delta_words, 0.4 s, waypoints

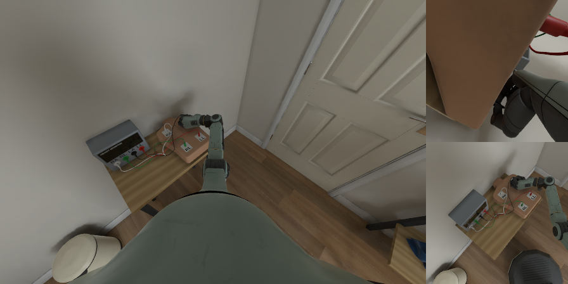R -199 679 713, -52 28 81, -84 -3 -54, 0, tips 21 45 128, 24 68 131, 8 54 75, -14 52 67. Base. Camera 773, 0 80 60, 100 0 0

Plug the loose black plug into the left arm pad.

R right 1 down 11 near 1 tipnear 1 open 1t505524484i506477483m500501499r500500500
